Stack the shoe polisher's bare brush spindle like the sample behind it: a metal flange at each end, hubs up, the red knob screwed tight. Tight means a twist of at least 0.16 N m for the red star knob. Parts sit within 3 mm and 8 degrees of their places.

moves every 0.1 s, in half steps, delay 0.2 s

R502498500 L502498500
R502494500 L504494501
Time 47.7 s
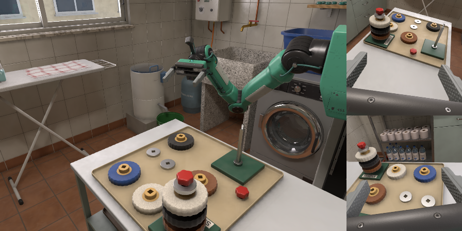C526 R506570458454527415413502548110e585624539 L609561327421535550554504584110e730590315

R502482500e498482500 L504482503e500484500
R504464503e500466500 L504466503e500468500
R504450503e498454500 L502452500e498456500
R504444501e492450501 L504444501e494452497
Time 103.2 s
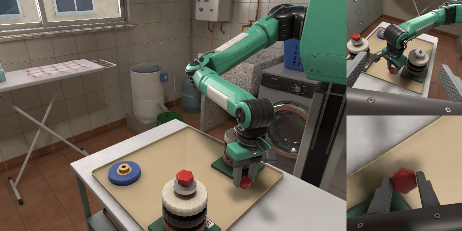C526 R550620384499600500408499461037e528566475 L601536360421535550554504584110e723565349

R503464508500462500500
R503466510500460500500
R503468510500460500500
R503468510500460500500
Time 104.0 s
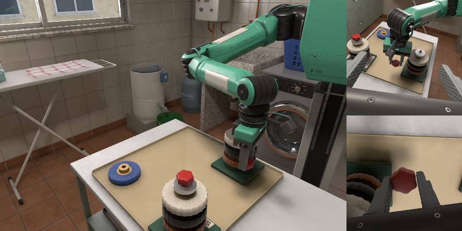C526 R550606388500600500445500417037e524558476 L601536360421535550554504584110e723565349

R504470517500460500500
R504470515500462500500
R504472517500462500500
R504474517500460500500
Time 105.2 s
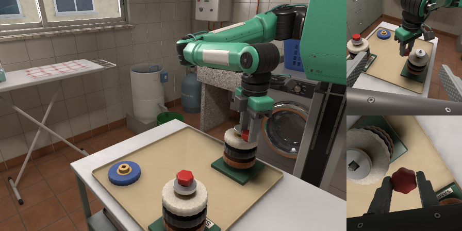C526 R552590398500600500529500404037e519547483 L601536360421535550554504584110e723565349

R506480529500460500500
R505484533500460500500
R507488537500460500500
R506492539500462500500
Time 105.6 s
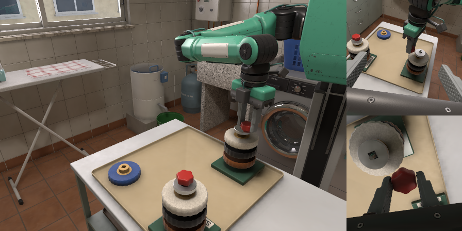C526 R553586403500600500555500417037e517545487 L601536360421535550554504584110e723565349

R506498539500462500500
R506506541502462500500
R506512541502466500500
R504510531500476500500
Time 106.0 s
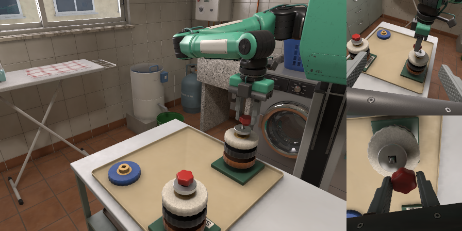C526 R554585411500600499577499436037e515544494 L601536360421535550554504584110e723565349

R503506521500484500500
R503502510
R503502505
R502500502500500500500
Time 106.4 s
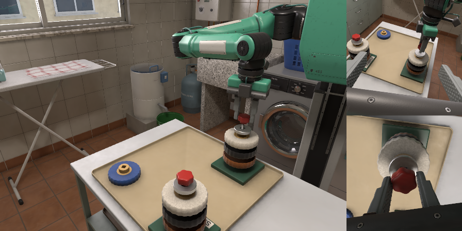C526 R555587417500600500586500449037e514544499 L601536360421535550554504584110e723565349

hold
hold
R502502502
R502508502
R500512502
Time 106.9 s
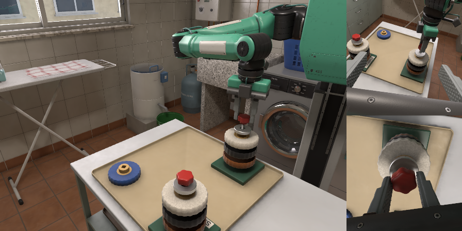C526 R555587417500600500586500450037e514544500 L601536360421535550554504584110e723565349

R500512502
R501512504
R501510504
hold
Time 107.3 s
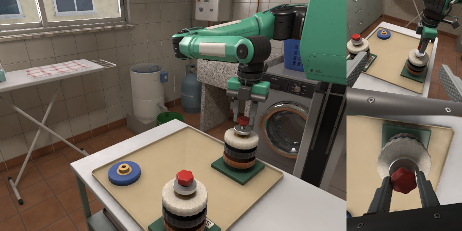C526 R555590417500600500586500449037e514545500 L601536360421535550554504584110e723565349

hold
R503504505500544500500
R503504505500586500500
R503504505500606498500
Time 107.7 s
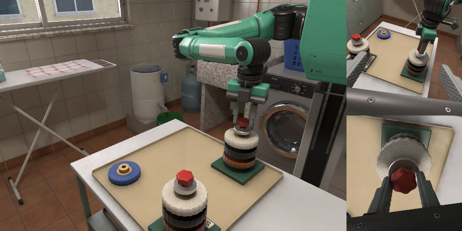C526 R555590417500600499586500449037e514545500 L601536360420535550554504584110e723565349

R503504505500608498500
R505504505500610500500
R505504505500610500500
R506504503500610498500
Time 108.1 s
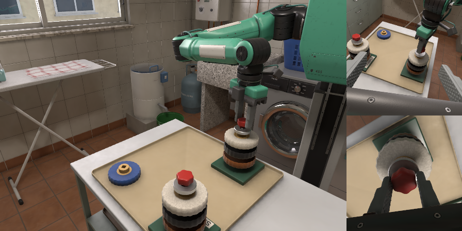C526 R554590417500600499544500410037e515547500 L601536360421535550554504584110e723565349

R506504503500608498500
R506504503498608500500
R506504501498610500500
R504504501498610500500
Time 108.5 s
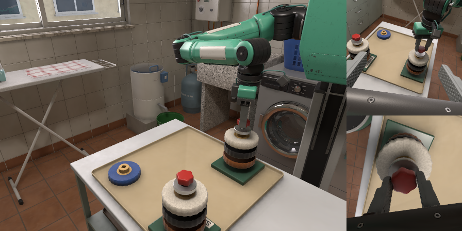C526 R554591417499600500467500406037e516550500 L601536360421535550554504584110e723565349

R504504501498610500500
R504504501498608500500
R504502501500610500500
R502502498500610500500
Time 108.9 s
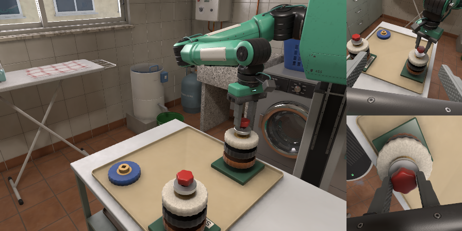C526 R555591417500600500406500466037e516553500 L601536360421535550554504584110e723565349

R502502498500610500500e496488497
R502504500500608500500
R502504500500610500500
R500504500500610502500e502508498
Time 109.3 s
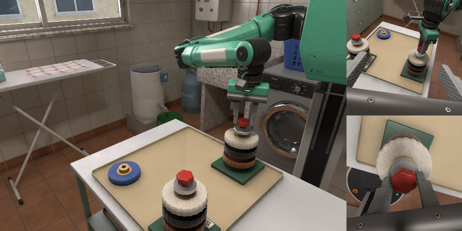C526 R555591417500600501409500542037e517554499 L601536360421535550554504584110e723565349

R500504500500608502500
R500504500500608500500e502506498
R500504500500608500500e498492498
R500504502500610500500
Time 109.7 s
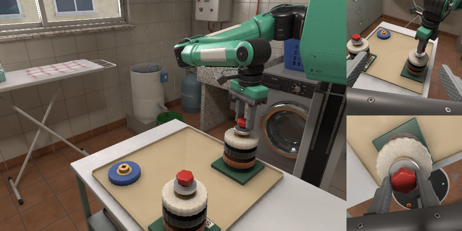C526 R555591417500600500466500594037e517554500 L601536360420535550554504584110e723565349

R500502502500602500500
R500502502500566500500
R500502502500526500500
hold
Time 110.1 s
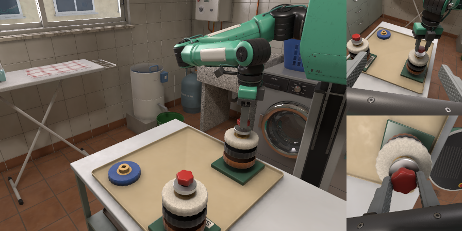C526 R555591417501600500532500595037e517554500 L601536360420535550554504584110e723565349

hold
R500502502500502500512
hold
hold
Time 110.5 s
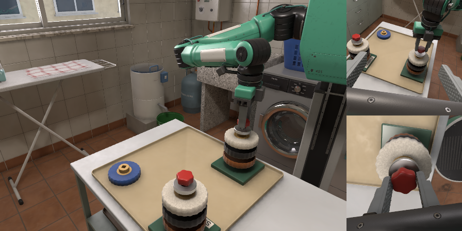C526 R555591417501600500550500586037e517554500 L601536360420535550554504584110e723565349

hold
R502498502500492502500
R502498502500454502500
R502498502500414500500e496484497
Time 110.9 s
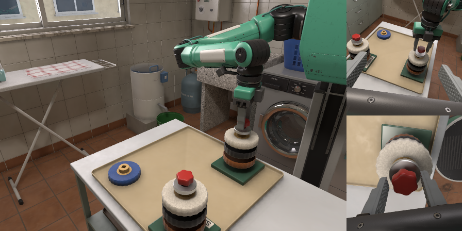C526 R555591417501600500551500586049e517554500 L601536360421535550554504584110e723565349

R502498502500394500500
R502498500500390500500
R502498500500390500500
R502498502500390500500
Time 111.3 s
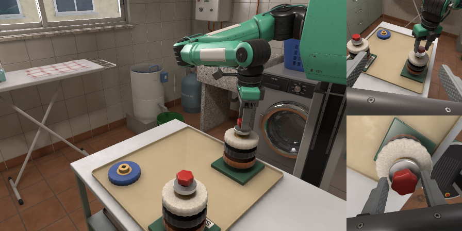C526 R555591417500600500512500599049e516552500 L601536360421535550554504584110e723565349

R502498502500390500500
R502498502500388500500
R502498502500390500500
R502498502500390500500
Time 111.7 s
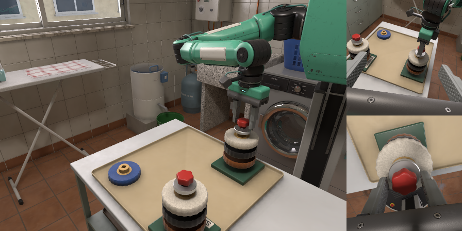C526 R555591417500600500429500571049e516550500 L601536360421535550554504584110e723565349

R502498502500390500500
R502498502500388500500e496484499
R502498502500390500500
R502498500500390500500
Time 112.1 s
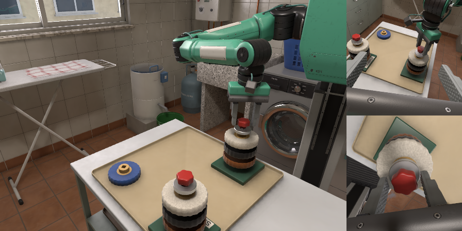C526 R555591417499600500400499498049e515548500 L601536360421535550554504584110e723565349

R502498502500390500500
R500498502500390500500
R500498502500390500500
R502498502500390500500
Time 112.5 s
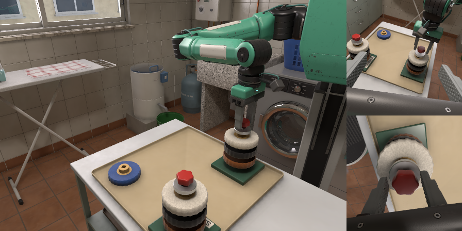C526 R555591417499600500432500426049e514545500 L601536360421535550554504584110e723565349

R502498502500390500500
R502498502500390500500
R500498502502388500500
R500498502502390500500e499488496
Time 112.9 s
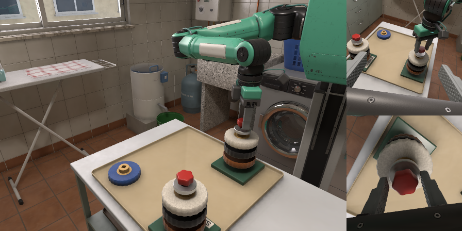C526 R555591417500600499506499400049e514544501 L601536360421535550554504584110e723565349

R502498500500390500500
R502498502500390500500
R502498502500390500500
R500498502500398500500
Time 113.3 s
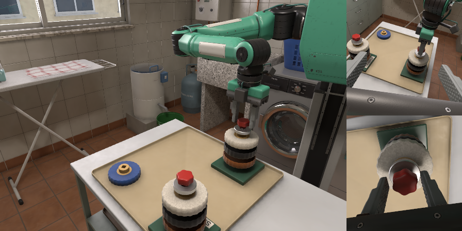C526 R555591417500600500576500435049e514542501 L601536360421535550554504584110e723565349

R500498500500434500500
hold
hold
R502498502500500500460
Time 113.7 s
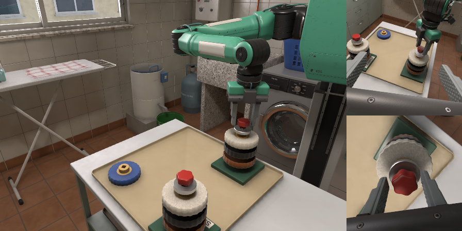C526 R555591417500600500600500497049e514541501 L601536360421535550554504584110e723565349

R502498502500500500460
R502498502500500500460
R502498502500500500490
R502498502500508500490
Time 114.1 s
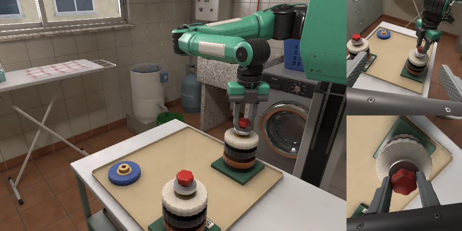C526 R555591417501600500600499500037e514541501 L601536360421535550554504584110e723565349

R502498502500546500490
R502498502500586500500
R502498502500606500500e501502496
R502498502500610500500
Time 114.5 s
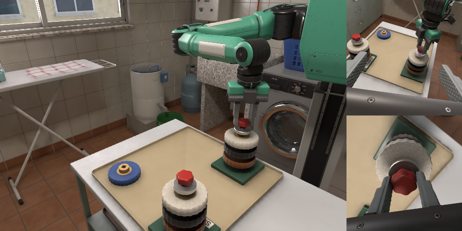C526 R555591417500600500600500494037e514541501 L601536360421535550554504584110e723565349

R502498502500610500500
R502498502500610500500
R502498502500610500500
R502498502500610500500
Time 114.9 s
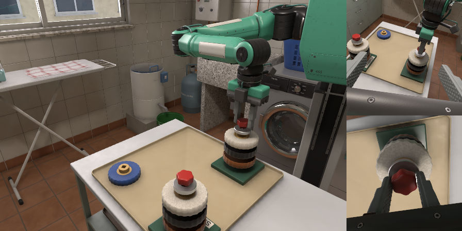C526 R555591417500600500560500420037e514542501 L601536360421535550554504584110e723565349

R502498502500612500500
R502498502500612500500
R502498502500610500500e500502498
R502498502500610500500
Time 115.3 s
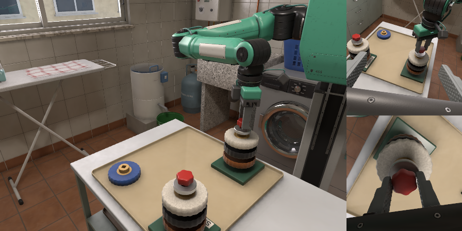C526 R555591417500600500484500401037e514544500 L601536360421535550554504584110e723565349

R502498502500610500500
R502498502500612500500
R502498502500612500500
R502498502500610500500
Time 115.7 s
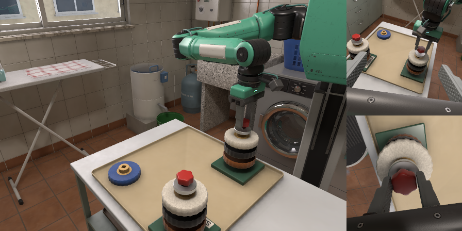C526 R555591417500600500418500443037e515545500 L601536360421535550554504584110e723565349

R502498502500610500500
R502498502500610500500
R502498502500610500500
R502498502500610500500
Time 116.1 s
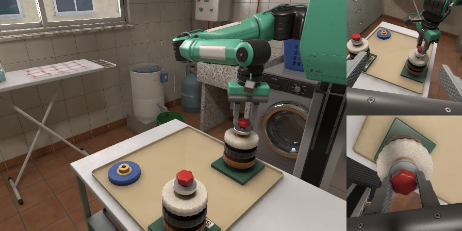C526 R555591417500600500402500520037e515548500 L601536360421535550554504584110e723565349

R502498502500612500500e503506496
R502498502500610500500
R502498502500610500500
R502498502500610500500
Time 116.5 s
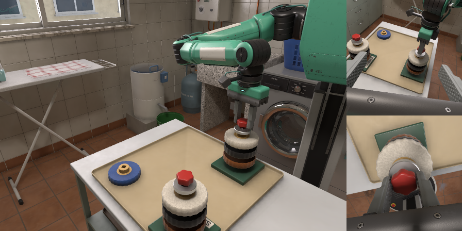C526 R555591417500600500446500584037e516550500 L601536360421535550554504584110e723565349

R502498502500612500500
R502498502500604500500
R502498502500566500500
hold
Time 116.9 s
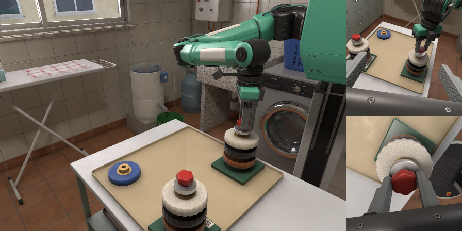C526 R555591417500600500524500597037e516553500 L601536360421535550554504584110e723565349

R502498500500504500500
hold
R502498500500500500512
hold
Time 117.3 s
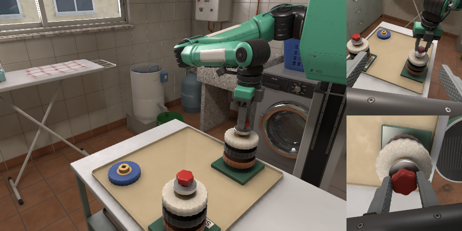C526 R555591417500600500551500586037e517554500 L601536360421535550554504584110e723565349

hold
hold
R502498502500492500500
R502498502500456500500
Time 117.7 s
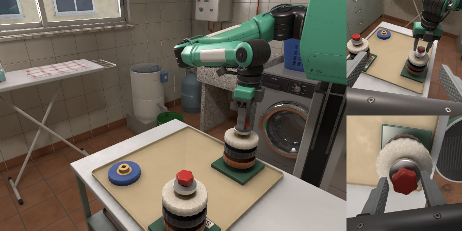C526 R555591417500600500551500586049e517554500 L601536360421535550554504584110e723565349

R502498502500416500500
R502498502500394500500
R502498502500390500500e494482499
R502498502500390500500
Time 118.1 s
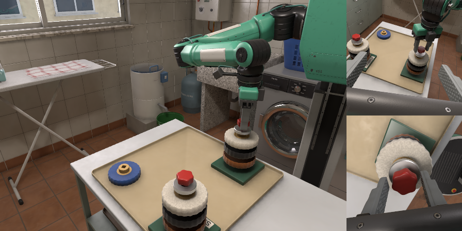C526 R555591417500600501522499598049e516553500 L601536360421535550554504584110e723565349

R502498502500390500500
R502498500500390500500
R502498500498388500500
R502498502498390500500
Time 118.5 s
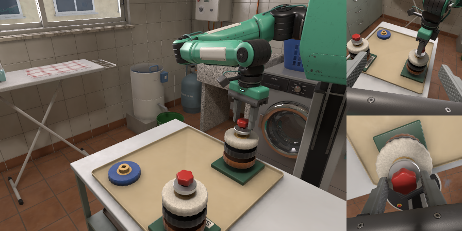C526 R555591417500600501437499578049e516550500 L601536360421535550554504584110e723565349

R502498502500390500500
R502498502500390500500
R502500502500388500500
R502500502500390500500
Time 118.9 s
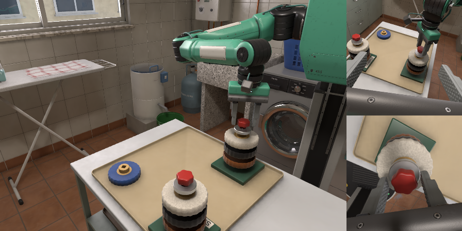C526 R555591417500600500400500508049e515548500 L601536360421535550554504584110e723565349

R502498502500390500500e499486496
R502496502500390500500
R502498502500390500500
R500498502500390500500
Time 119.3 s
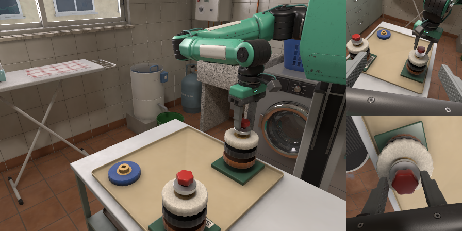C526 R555591417500600500425500434049e515546500 L601536360421535550554504584110e723565349

R500498502500390500500
R502498502500390500500
R502500502500390500500
R502498502500388500500
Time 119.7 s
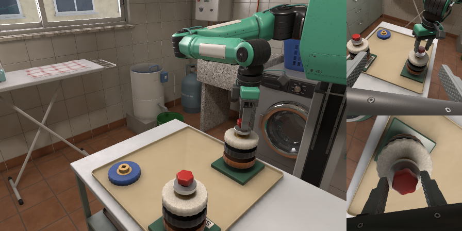C526 R555591417500600500496500400049e514544501 L601536360421535550554504584110e723565349

R500498502500390500500e499486496
R500498502500390500500
R500498500500390500500
R502498500500390500500
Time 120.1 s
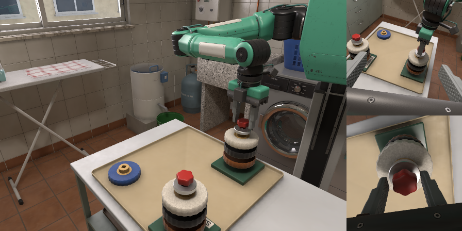C526 R555591417500600500569499428049e514542501 L601536360421535550554504584110e723565349

R502498502500396500500
R502498502500434500500
R502498502500474500500
hold
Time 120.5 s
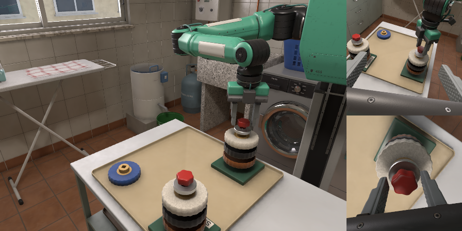C526 R555591417501600500600499495049e514541501 L601536360421535550554504584110e723565349

R502498502500500502460
R502498502500502502460
R502498500500502500460
R502498500500500500490
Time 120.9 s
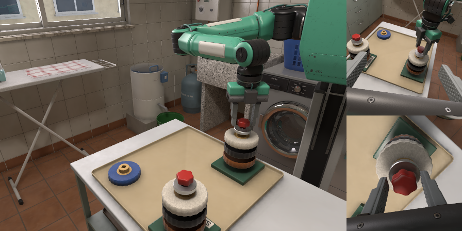C526 R555591417500600500600500500039e514541501 L601536360421535550554504584110e723565349

R502498500500506500490
R502498500500544500490
R502498500500586500500
R502498502500608500500
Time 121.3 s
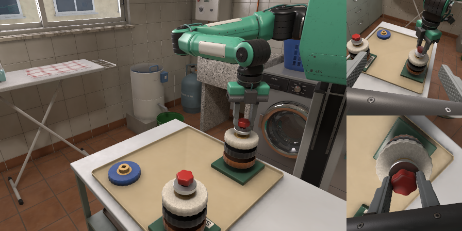C526 R555591417500600500600500494037e514541500 L601536360421535550554504584110e723565349

R502498502500610500500e500502500
R500498502500610500500
R500498502500610500500
R500498502500610500500
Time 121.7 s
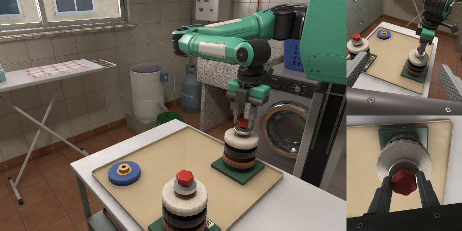C526 R555591417500600500568500427037e514542500 L601536360421535550554504584110e723565349

R500498502500612500500
R500498502500612500500
R500498502500612502500
R502498502500610502500
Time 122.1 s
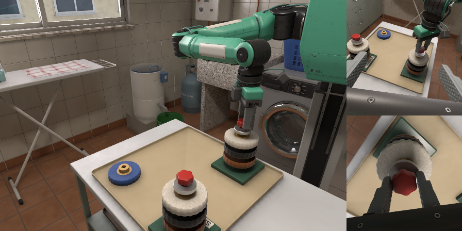C526 R555591417500600500494500400037e514544500 L601536360421535550554504584110e723565349

R501498504500610500500e500504500
R501498504500610500500
R501498504500612502500
R501498504500612502500
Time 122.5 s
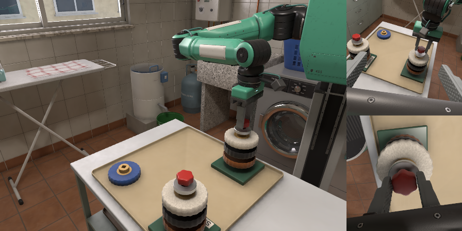C526 R555591417500600500431500427037e515545500 L601536360421535550554504584110e723565349

R501498504500610500500
R501498504500610500500
R501498504500610502500
R503498505500610500500
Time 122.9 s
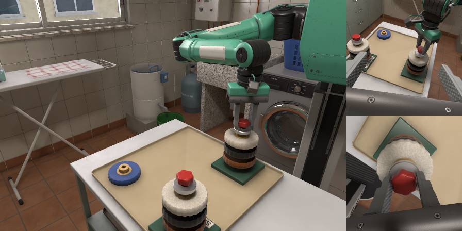C526 R555591417500600500401500510037e515547500 L601536360421535550554504584110e723565349

R504498503500610500500
R504498503502610500500e501506496
R504498503500610500500
R504498503500610500500
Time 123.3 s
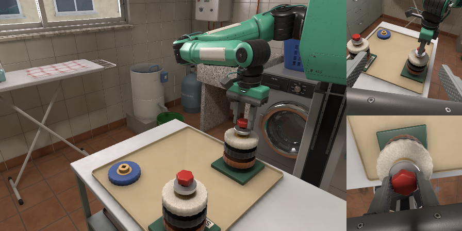C526 R554591417500600500438500578037e516550500 L601536360421535550554504584110e723565349

R504498503502612500500
R504498503500610500500
R504498503500602500500
R504498501500566500500
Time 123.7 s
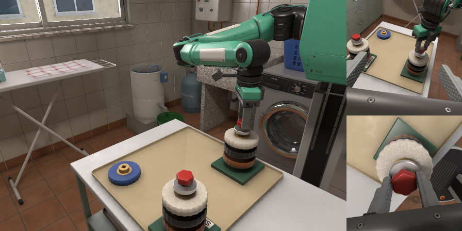C526 R554591417500600500504500600037e516552500 L601536360421535550554504584110e723565349

R504498501500526500500
hold
hold
R504498501500498500512
